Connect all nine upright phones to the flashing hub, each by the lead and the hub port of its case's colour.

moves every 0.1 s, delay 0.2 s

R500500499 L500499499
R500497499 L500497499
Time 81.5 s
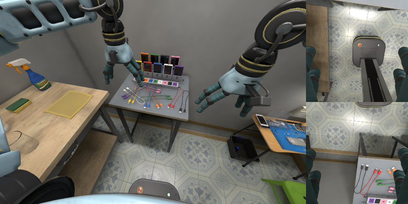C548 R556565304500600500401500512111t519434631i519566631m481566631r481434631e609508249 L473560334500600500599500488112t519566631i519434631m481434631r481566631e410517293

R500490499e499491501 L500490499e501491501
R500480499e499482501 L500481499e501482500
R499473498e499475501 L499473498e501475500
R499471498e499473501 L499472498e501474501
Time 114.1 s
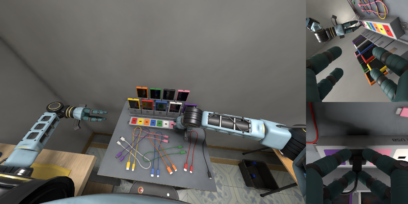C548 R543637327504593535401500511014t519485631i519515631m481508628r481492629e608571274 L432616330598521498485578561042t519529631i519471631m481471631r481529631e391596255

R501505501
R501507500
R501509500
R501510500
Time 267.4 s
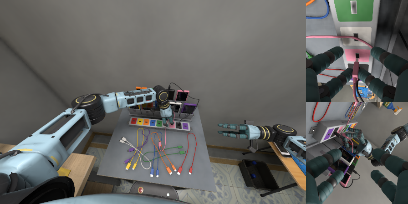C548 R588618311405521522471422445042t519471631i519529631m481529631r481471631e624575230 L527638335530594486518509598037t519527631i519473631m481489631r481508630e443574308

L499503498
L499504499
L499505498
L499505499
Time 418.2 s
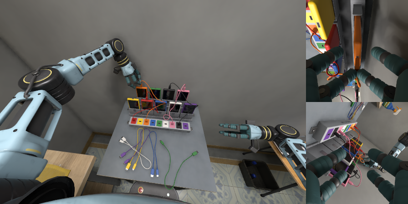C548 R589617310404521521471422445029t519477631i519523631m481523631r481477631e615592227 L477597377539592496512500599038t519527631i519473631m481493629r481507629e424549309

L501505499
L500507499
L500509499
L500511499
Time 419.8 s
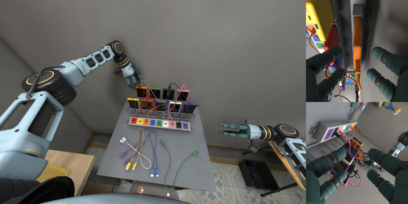C548 R589617310404521521471422445029t519477631i519523631m481523631r481477631e615592227 L477599377541591495512500599042t519529631i519471631m481464631r481533631e423550309

L485493501r500494500
L475489501499498500500m500505500r500494500e492493498
L473485495496488498500r500495500e478492492
L480483486492476496500e467493486
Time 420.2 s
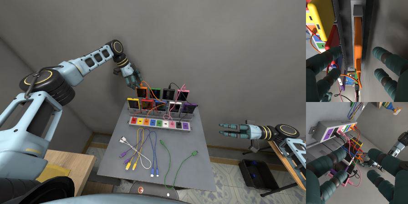C548 R589617310404521521471422445029t519477631i519523631m481523631r481477631e615592227 L474598377541591495512500599042t519529631i519471631m481468631r481534631e422550309

L493487476489466493500e458495481
L506493468487462492500e459499480
L516500461485460491500e460502477
L524505457483460490500e465505477
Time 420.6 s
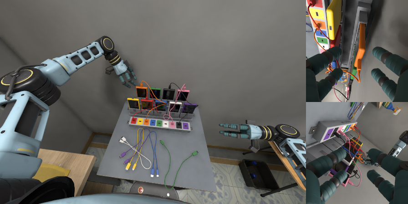C548 R589616310404521521471422445029t519477631i519523631m481523631r481477631e615592227 L469592373546589500484508598042t519529631i519471631m481470631r481530631e409547303

L530508453482460488500e470503478
L535511450481461487500
L539514448480461486500
L542517447479462486500
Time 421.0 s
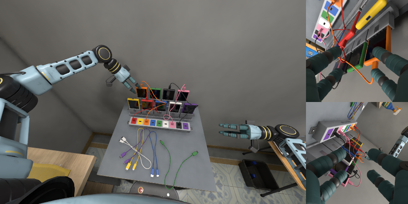C548 R589617310404521521471422445029t519477631i519523631m481523631r481477631e615592228 L478594360554584507444529578042t519529631i519471631m481470631r481530631e398548295

L545519446478463485500
L547520445477464484500
L548522445477465483500
L549523445477466483500
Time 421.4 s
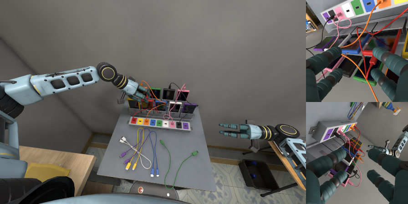C548 R589617310404521521471422445029t519477631i519523631m481523631r481477631e615592228 L492600343561578515424553538042t519529631i519471631m481470631r481530631e395549293

L550524446476467482500
L552525446475468481500
L552525447474468480500
L552525449474469479500
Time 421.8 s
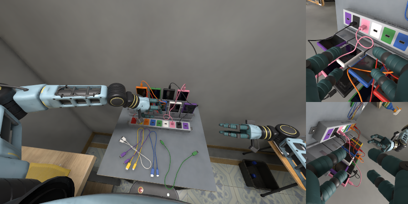C548 R589617311404521521471422445029t519477631i519523631m481523631r481477631e615592228 L508608326568570521430571491042t519529631i519471631m481470631r481530631e399555297

L550525453474469478500
L548526456473470477500
L546526459472471477500e538581475
L544527461472472476500e538577464
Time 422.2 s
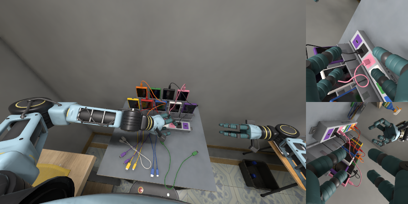C548 R589617311404521521471422445029t519477631i519523631m481523631r481477631e615592228 L525616310574561527457574448042t519529631i519471631m481470631r481530631e410578298

L542528464472473476500
L539529468471474476500
L536530473470475475500
L532530477470476475500
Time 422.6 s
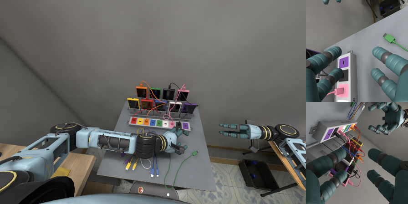C548 R589617311404521521471422445029t519477631i519523631m481523631r481477631e615592228 L540626298580551533497558418042t519529631i519471631m481470631r481530631e422603285

L528531484470478474500
L523531489471480475500e524527434
L517531495477485480500e521518447
L512530498485490487500e518510462
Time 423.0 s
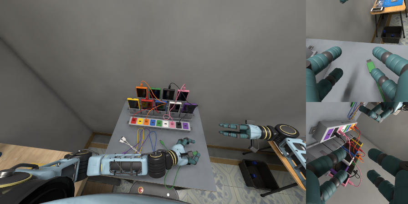C548 R589617311404521521471422445029t519477631i519523631m481523631r481477631e615592228 L551635292583540539533522408042t519529631i519471631m481470631r481530631e430617263

L507522500
hold
L500504499499499499500
hold
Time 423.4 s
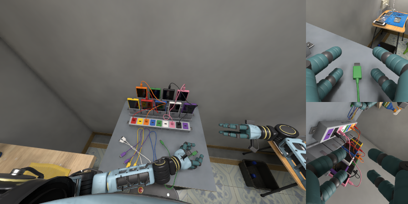C548 R589617311404521521471422445029t519477631i519523631m481523631r481477631e615592228 L556644292584534542545501410042t519529631i519471631m481470631r481530631e434620253

hold
hold
L499499500t500489500i500511500m500511500r500489500
Lt500489497i500516496m500516496r500484496
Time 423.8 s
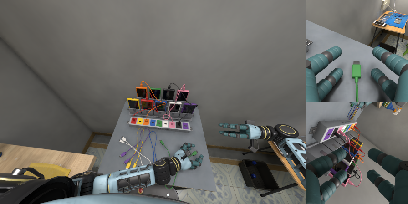C548 R589617311404521521471422445029t519477631i519523631m481523631r481477631e615593228 L556645291584534542545500411042t519529631i519471631m481470631r481530631e435620253

Lt500496500i500503500m500503500r500496500
Lt500496500i500504500m500504500r500496500
Lt500489497i500516495m500516495r500484495
Lt500472487i500539478m500539478r500462478
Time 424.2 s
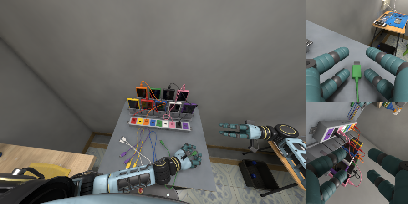C548 R589617311404521521471422445029t519477631i519523631m481523631r481477631e615593228 L556645292584534542545500411026t519521631i519479630m481479630r481521630e435620253

Lt500495498i500507498m500507498r500493498
Lt500509504i500488505m500488505r500512505
Li500485507
hold
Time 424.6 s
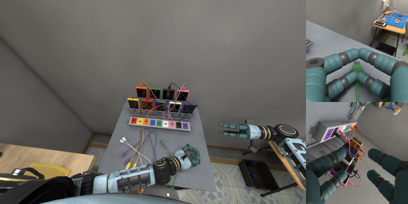C548 R589617311404521521471422445029t519477631i519523631m481523631r481477631e615592228 L556645292584534542545500411002t519511628i519493626m481492627r481509627e435620253

hold
hold
L501500500
L503501501
L504502502
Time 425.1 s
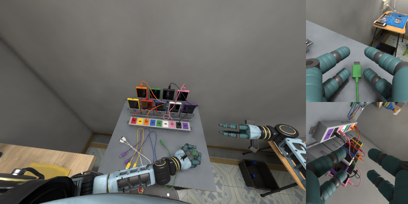C548 R589617311404521521471422445029t519477631i519523631m481523631r481477631e615592228 L556645292584534542545500411019t519518631i519482631m481482631r481518631e435620253

L503503501
L501505500
L500505500
L499505499
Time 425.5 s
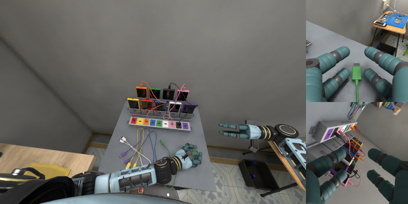C548 R589617311404521521471422445029t519477631i519523631m481523631r481477631e615592228 L557646292584534542545500411020t519518631i519482631m481482631r481518631e436620253

L499504499
L499504499
L499503499
L499502499
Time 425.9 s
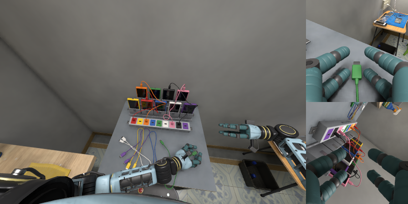C548 R589617311404521521471422445029t519477631i519523631m481523631r481477631e615592228 L557647292584534542545500411020t519518631i519482631m481482631r481518631e437620252

hold
L499499499
hold
Lr500500501
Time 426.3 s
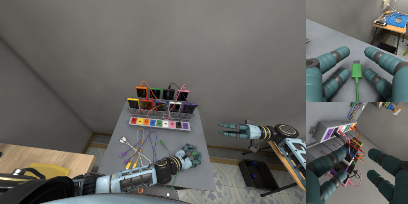C548 R589617311404521521471422445029t519477631i519523631m481523631r481477631e615593229 L557648292584534542545500411020t519518631i519482631m481482631r481518631e437620252

hold
Lm500499501
Lm500500501
Lt500497500i500503500m500512499r500488499
Lm500515497r500487497
Lm500517496
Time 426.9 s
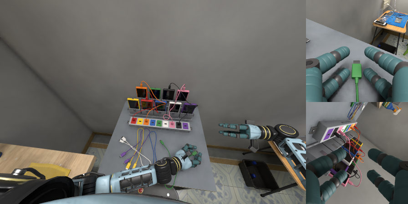C548 R589617311404521521471422445029t519477631i519523631m481523631r481477631e615593228 L557648292584534542545500411019t519518631i519482631m481483631r481517632e437620252

Li500501500m500518494r500483494
Lm500518494r500480493
hold
Lr500480492
L499500500
hold
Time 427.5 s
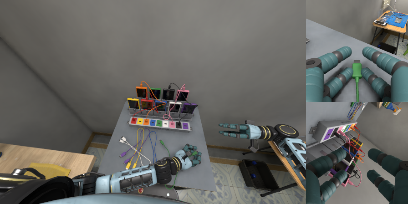C548 R589617311404521521471422445029t519477631i519523631m481523631r481477631e615593228 L557648292584534542545500411014t519515631i519485631m481487633r481513633e437620252

hold
Rt500494500i500506500m500506500r500494500 L499486500501500501500
L499473500503500504500
Rr500495500 L499465502511503513500
L498467503519507523500
L496472507524511531500e510485554
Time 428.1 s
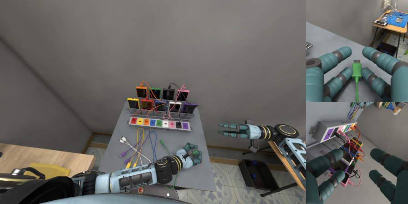C548 R589617311404521521471422445040t519472631i519528631m481528631r481472631e615593228 L557641293582537543545505411014t519515631i519485631m481487633r481513633e436619256

L494477510525514534500e514480557
L493482513524516535500e517476557
L491484515523518536500
L489486518522520536500
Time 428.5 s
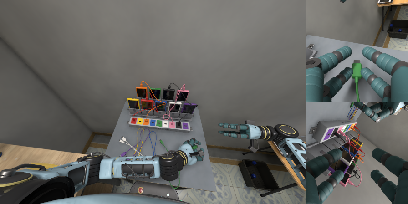C548 R589617311404521521471422445041t519471631i519529631m481529631r481471631e615593228 L555633296572553545523543413014t519515631i519485631m481487633r481513633e440614273

L487487520520521536500
L485489522518523536500
L484490523517524536500
L481492524515525536500e511461536
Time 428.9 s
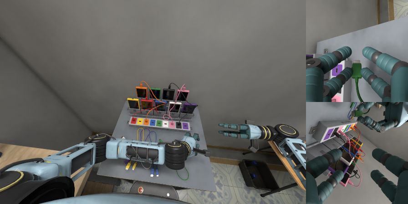C548 R589617311404521521471422445041t519471631i519529631m481529631r481471631e615592228 L551629302557569544480564426014t519515631i519485631m481487633r481513633e445604288

L478492525513526535500e508460533
L475493525511528535500e505460529
L472495526509529534500e502462525
L469497526507530534500
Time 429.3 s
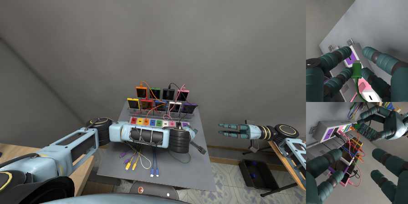C548 R588617311404521521471422445041t519471631i519529631m481529631r481471631e615592228 L544628310539582542435557450014t519515631i519485631m481487633r481513633e447591300

L466499527505531533500
L462502527503531533500
L457506527501531532500
L450513526499528528500
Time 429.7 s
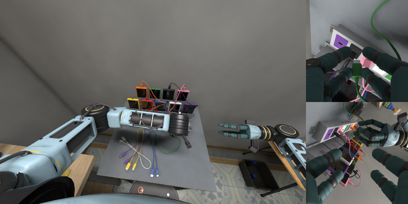C548 R589617311404521521471422445041t519471631i519529631m481529631r481471631e615592228 L533627319520590538406528482014t519515631i519485631m481487633r481513633e446580306

L445519526499522522500
L448521521499514513500
L457519514
L473513507
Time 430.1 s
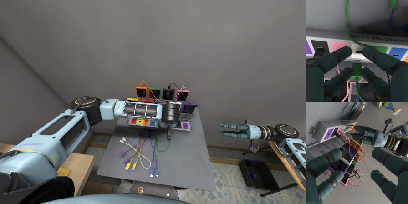C548 R589617310404521521471422445041t519471631i519529631m481529631r481471631e615592228 L516633328505594534400501509014t519515631i519485631m481487633r481513633e437575308

L487507502500500501500
L496502500
hold
hold
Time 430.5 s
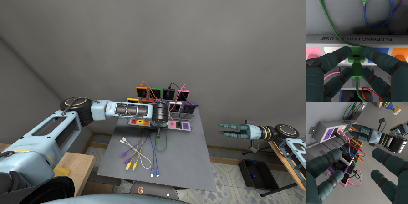C548 R589617310404521521471422445041t519471631i519529631m481529631r481471631e615592228 L510636330503594534401500511014t519515631i519485631m481487633r481513633e432576307

hold
hold
hold
R498499499
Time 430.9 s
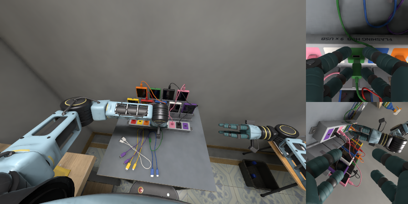C548 R589617310404521521471422445041t519471631i519529631m481529631r481471631e615592228 L510636330503594534401500511014t519515631i519485631m481487633r481513633e432576307

hold
hold
hold
hold
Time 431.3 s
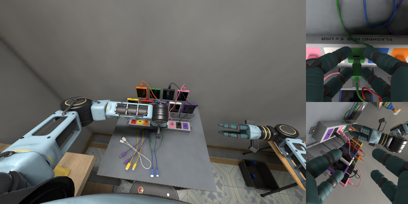C548 R588617311404521521471422445041t519471631i519529631m481529631r481471631e615592228 L510636330503594534401499511014t519515631i519485631m481487633r481513633e432576307

hold
hold
hold
hold
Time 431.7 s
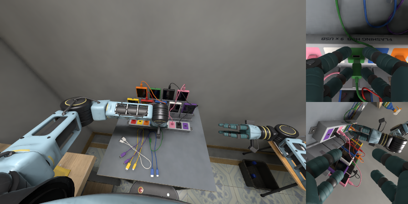C548 R588617311404521521471422445041t519471631i519529631m481529631r481471631e615592228 L510636330503594534401500511014t519515631i519485631m481487633r481513633e432576307

hold
hold
hold
hold
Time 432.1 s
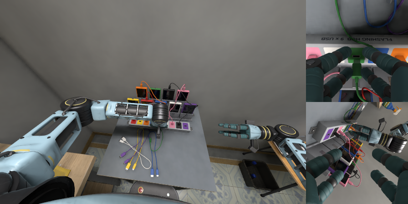C548 R588617311404521521471422445041t519471631i519529631m481529631r481471631e615592228 L510636330503594534401500511014t519515631i519485631m481487633r481513633e432576307

hold
hold
hold
hold
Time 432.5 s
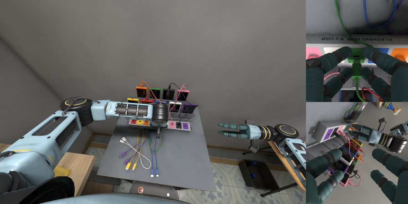C548 R588617311404521521471422445041t519471631i519529631m481529631r481471631e615592228 L510636330503594534401500511014t519515631i519485631m481487633r481513633e432576307

hold
hold
hold
hold
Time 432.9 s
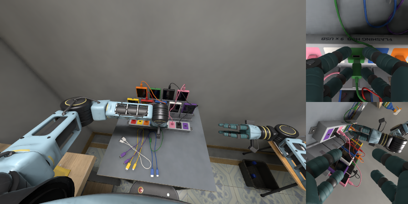C548 R588617311404521521471422445041t519471631i519529631m481529631r481471631e615592228 L510636330503594534401500511014t519515631i519485631m481487633r481513633e432576307

hold
hold
hold
L499500499
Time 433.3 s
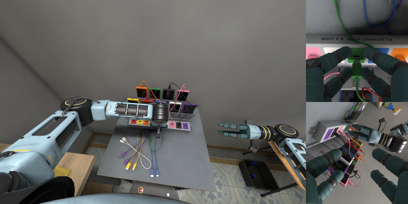C548 R588617311404521521471422445041t519471631i519529631m481529631r481471631e615592228 L510636330503594534401500511014t519515631i519485631m481487633r481513633e432576307

L500502500500501499500
L500504500
L499506500
L499506499
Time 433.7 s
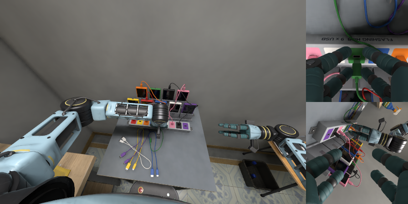C548 R588617311404521521471422445041t519471631i519529631m481529631r481471631e615592228 L510637330504594534401500512014t519515631i519485631m481487633r481513633e432576307

L499506499
L499505499
L499505499
L499504500
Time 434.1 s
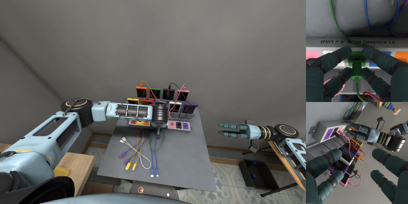C548 R588617311404521521471422445041t519471631i519529631m481529631r481471631e615592228 L510639330504594534401500512014t519515631i519485631m481487633r481513633e432577307

R498499499 L499505500
L499505500
hold
R499499499
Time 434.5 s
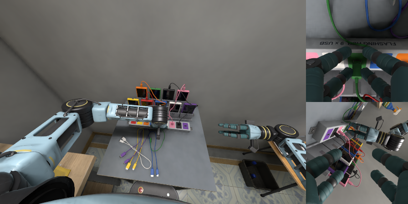C548 R588617311404521521471422445041t519471631i519529631m481529631r481471631e615593228 L510640331504594534401500512014t519515631i519485631m481487633r481513632e432577307

hold
hold
hold
hold
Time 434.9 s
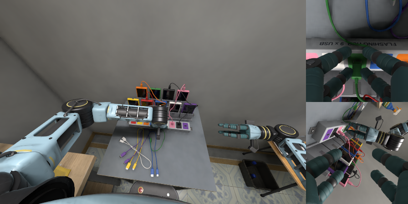C548 R588617311404521521471422445041t519471631i519529631m481529631r481471631e615593228 L510640331504594534401500512014t519515631i519485631m481487633r481513632e432577307

hold
hold
hold
hold
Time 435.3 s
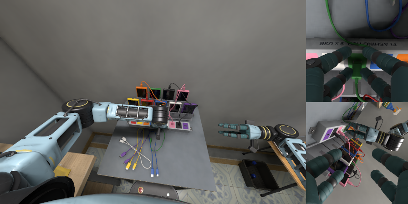C548 R588617311404521521471422445041t519471631i519529631m481529631r481471631e615592228 L510640331504594534401500512014t519515631i519485631m481487633r481513632e432577307

hold
L498503500500500498500
hold
L498504500499500498500
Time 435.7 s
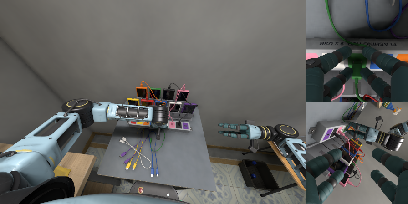C548 R588617311404521521471422445041t519471631i519529631m481529631r481471631e615592228 L510640331505594535401501512014t519515631i519485631m481487633r481513632e432577307

L498505500
L498505500499500499500
hold
hold
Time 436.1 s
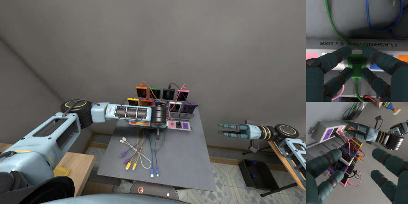C548 R588617311404521521471422445041t519471631i519529631m481529631r481471631e615592228 L510641331507594534401503512014t519515631i519485631m481486633r481513632e431578306

hold
L499501499500499500500t500503500i500497500m500494498r500506498
L498499499m500494497r500507498
L499498499t500503500m500493497r500508498
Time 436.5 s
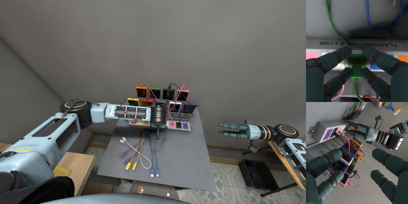C548 R588617311404521521471422445041t519471631i519529631m481529631r481471631e615592228 L510641331507593535401503512015t519515631i519484631m481486633r481513632e430578306

L499496499500500500500m500496499r500506499
L499494499501500501500m500499500r500502500
L499492500501500502500m500501501r500499501e504493503
L499491502t500495498i500509497m500506498r500493498
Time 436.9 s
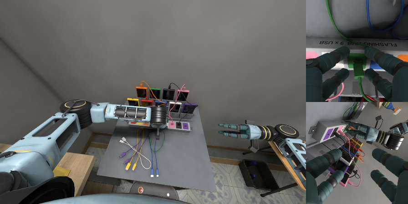C548 R588617310404521521471422445041t519471631i519529631m481529631r481471631e615592227 L510640330506593535401503511020t519518631i519482631m481480630r481521630e430578306

L499491503500500502500t500488495i500519492m500516494r500483494
L499494501500500502500t500483493i500525488m500523490r500477490
Lt500505502i500493502m500496502r500504502
Lt500510504r500511505
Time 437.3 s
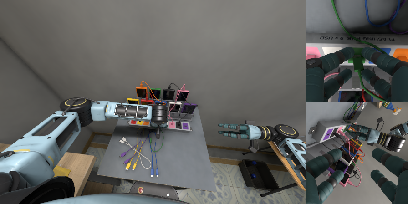C548 R588617310404521521471422445041t519471631i519529631m481529631r481471631e615592228 L510638331504593535401500511000t519509627i519496626m481492627r481509627e431576307

Lm500488505r500513505
Lm500493502r500507502
Lm500498501r500502501
Lr500499500
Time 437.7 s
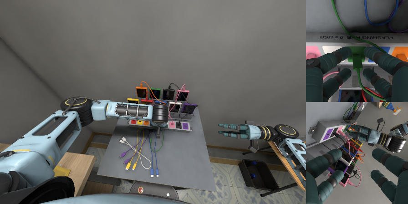C548 R588617310404521521471422445041t519471631i519529631m481529631r481471631e615592228 L510637331504593535401500511019t519518631i519483631m481481631r481519632e432575307

Lt500497500i500502500m500508500r500493500
Lm500521493r500479493
hold
Lr500485493
Lm500516491r500483490
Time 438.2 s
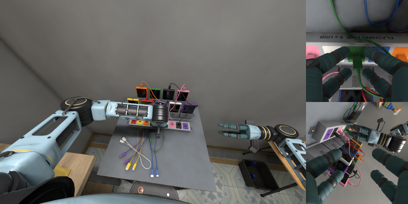C548 R588617310404521521471422445041t519471631i519529631m481529631r481471631e615592228 L510637331504593535401500511016t519516631i519484631m481491629r481509630e432575307

Lm500519488r500480488
Lm500519489
hold
hold
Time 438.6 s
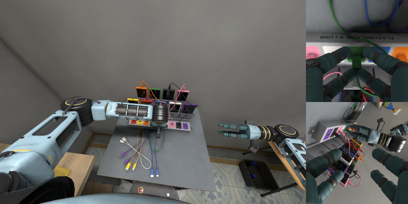C548 R588617310404521521471422445041t519471631i519529631m481529631r481471631e615592227 L510637331504593535401500511015t519515631i519484631m481492629r481508629e432576307

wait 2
L499500500
L499501500
L499503500
L499505500
L499506500
L498508500499501500500
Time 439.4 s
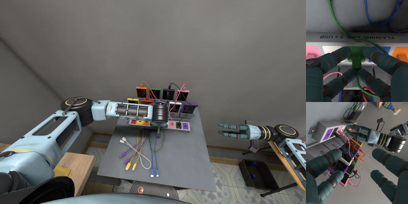C548 R588617310404521521471422445041t519471631i519529631m481529631r481471631e615593228 L510638332504593536401500511015t519515631i519484631m481492629r481508629e432576307

L498509500
L498511500
L498512500
L499510500
